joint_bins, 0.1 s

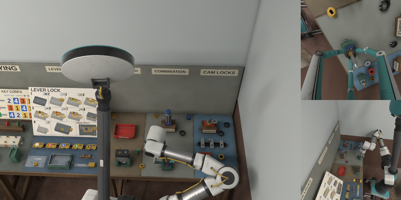R joints 153 57 -95 142 116 -97 124, 488 -205 72, 18 -13 -97, 74 -63 22, 33, tips 0 -23 199, 20 12 199, -20 11 199. Torso joints 107. Base. Camera -489 -403 1668, 64 18 -74, 23 -97 -3

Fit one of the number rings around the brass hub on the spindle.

128 128 128 128 128 128 128 26 128 128 128 128 128 128 128 128 128 128 128 128 128
